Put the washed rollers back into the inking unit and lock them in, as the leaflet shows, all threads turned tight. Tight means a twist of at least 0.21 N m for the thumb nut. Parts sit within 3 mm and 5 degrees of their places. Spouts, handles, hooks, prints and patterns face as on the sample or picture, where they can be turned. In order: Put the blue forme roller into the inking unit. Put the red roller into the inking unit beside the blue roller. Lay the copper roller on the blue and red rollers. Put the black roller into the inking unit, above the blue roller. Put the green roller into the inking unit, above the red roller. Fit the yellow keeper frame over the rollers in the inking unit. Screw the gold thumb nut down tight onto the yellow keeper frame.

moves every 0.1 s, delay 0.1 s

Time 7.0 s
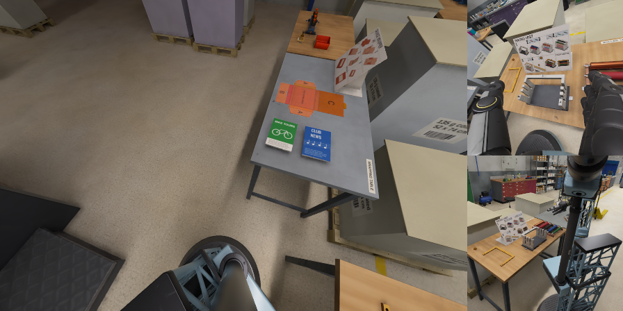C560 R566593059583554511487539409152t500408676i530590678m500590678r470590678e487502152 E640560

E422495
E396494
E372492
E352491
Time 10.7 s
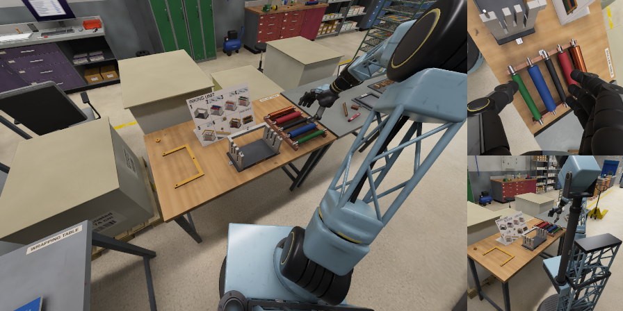C552 R605639438472593526494471596095t500437676i530555678m500555678r470555678e585522321 E503552

R509538513497476479500t500506500i500495500m500495500r500495500
R503532507497480484500t500499500i500499500m500499500r500499500
R500527503498485489500t500499500
R500525499499492494500t500501500i500500501m500500501r500500501
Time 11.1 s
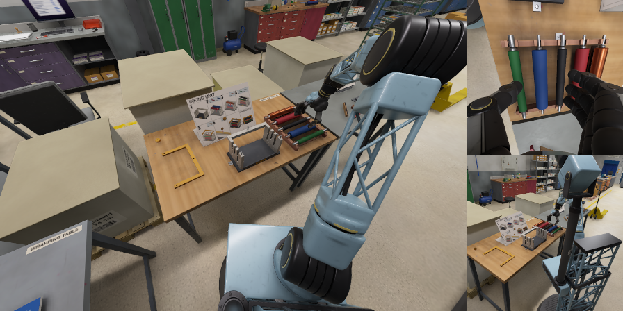C552 R609654443489598516458481589086t500442676i530551678m500551678r470551678e584530333 E503552

R499523499t500513500i500494500m500494500r500494500
R500518500t500501500i500501500m500500499r500500499
R501512500t500501500i500500499m500500499r500500499
R500506499i500503500m500503500r500503500
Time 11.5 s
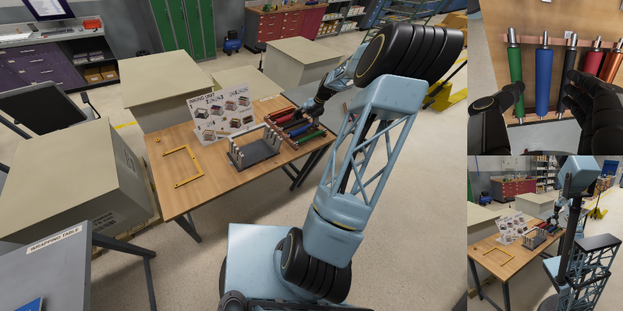C552 R609663443492599515453483587078t500447676i530550678m500549678r470549678e584534337 E503552

hold
hold
R500500500
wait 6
R501500499
hold
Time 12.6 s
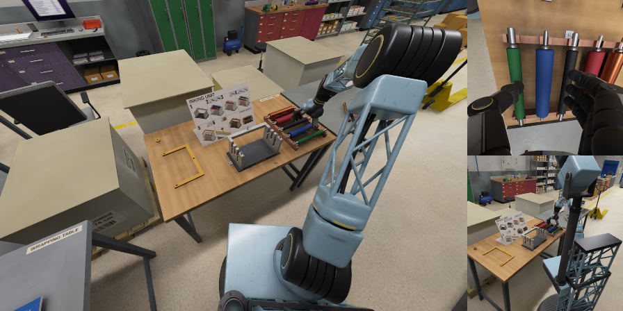C552 R609664442492598515453483587082t500446676i530552678m500552678r470552678e584534338 E503552

hold
hold
R510514509500499500500t500502500i500498500m500498500r500498500
R520529517t500505500i500495500m500495500r500495500
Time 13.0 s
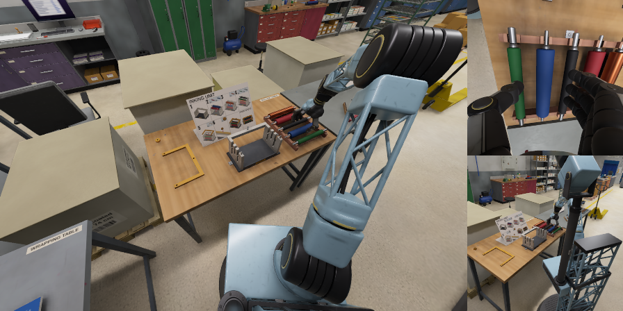C552 R609664442492598515453483587082t500446676i530552678m500552678r470552678e584534338 E503552

R522539518t500508500i500491500m500491500r500491500
R514535513t500511500i500489500m500489500r500489500
R506522506t500512500i500489500m500488500r500488500
R502513502t500512500i500488500m500488500r500488500
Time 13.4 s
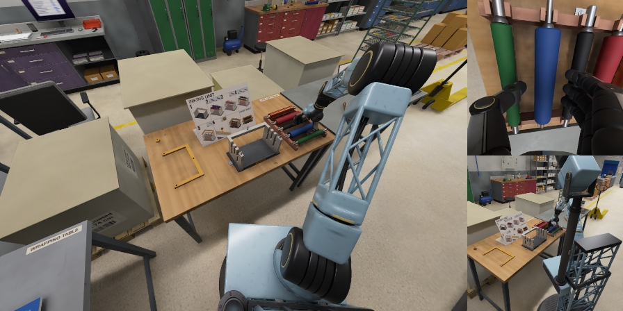C552 R616677448491599515452483586068t500453676i530544678m500544678r470544678e590545347 E503552

Rt500512500i500488500m500488500r500488500
R499501499t500512500i500488500m500488500r500488500
R500500500t500504499i500498499m500499499r500499499
Rt500511496i500495498m500495498r500496498
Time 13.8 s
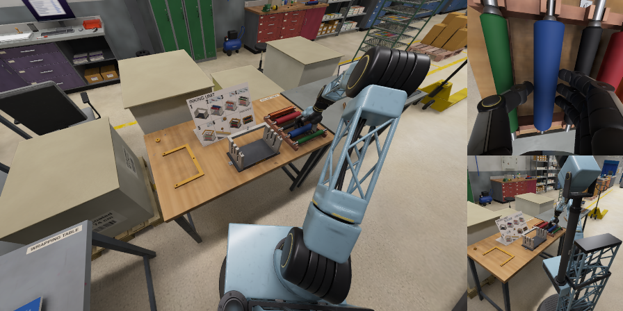C552 R617681449492599515452483586042t500466676i530532679m500531678r470531678e591546348 E503552

Rt500523491i500489496m500490496r500490496
Rt500529489i500484496m500484496r500485496
R500498500i500485496r500485496
R500493500t500528489i500482495m500482495r500483495
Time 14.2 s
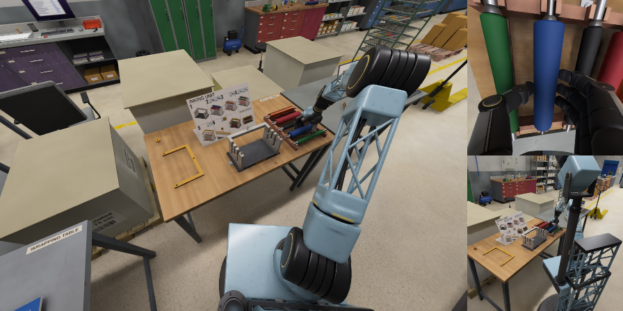C552 R617681449492599515452483586039t500469675i530531678m500531677r470531677e591546348 E503552

R500486500
R499473500t500529489
R498461498i500483495r500483496
R493449495502499501500
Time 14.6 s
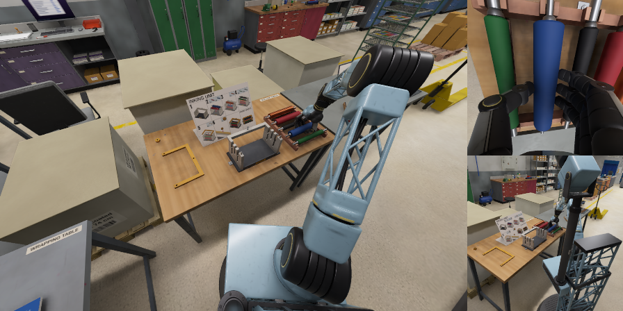C552 R616677449492599515452483586039t500468675i530531678m500530678r470530677e590544346 E503552

R486444493503499501500
R478445490505500501500
R471451488506500502500
R466458484506500502500
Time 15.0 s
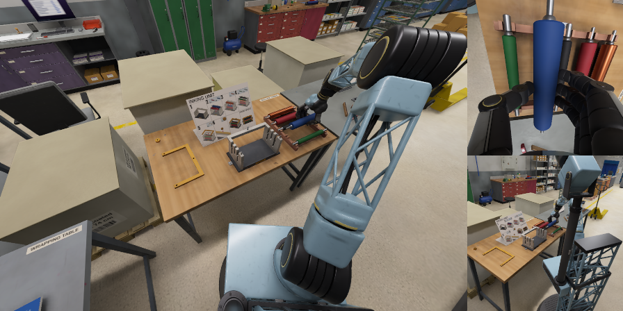C552 R611656447490598519452478585039t500468675i530530678m500530678r470530678e586533336 E503552

R461464481506500502500
R454474479506500502500
R451484478507500502500
R450492477506499503500
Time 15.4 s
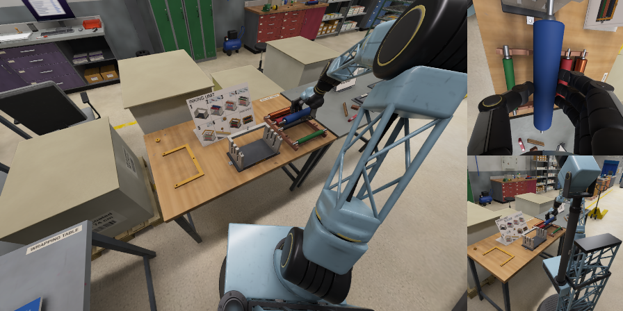C552 R595642440488595528453469583039t500468675i530530678m500530678r470530678e578520321 E503552

R450495477506499503500
R449496477506499502500
R449496476506500502500
R449496476506500502500
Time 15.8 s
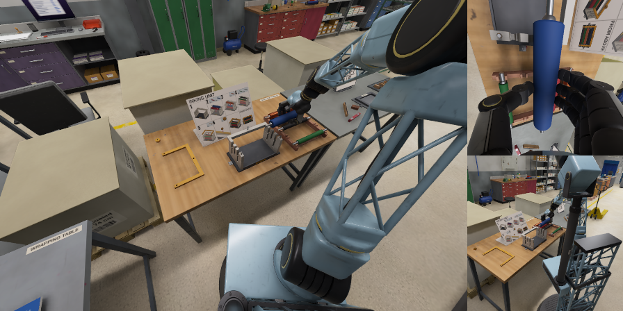C552 R574641430485592537454460579039t500468675i530530678m500530678r470530678e571513308 E503552

R450497476506500503500
R450497476506500503500
R450497477506499502500
R450496477506499502500
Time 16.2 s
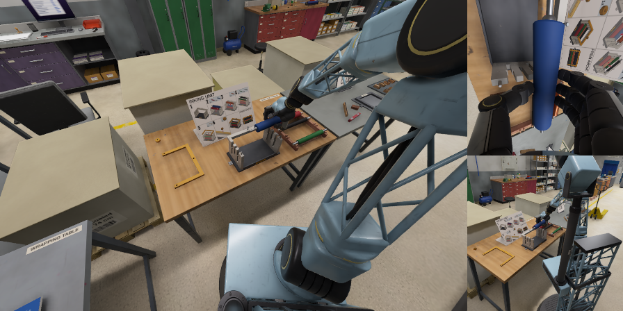C552 R553641421482587546456452575038t500468675i530530678m500530678r470530678e565508297 E503552

R452498478506500502500
R461503481505500502500
R471508486503499502500
R486511493
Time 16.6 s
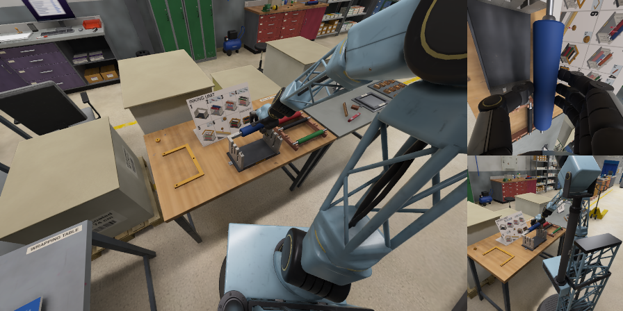C552 R533641412480583553457444571038t500468675i530530678m500530678r470529678e560506290 E503552

R495509497
R500504499501500500500
hold
hold
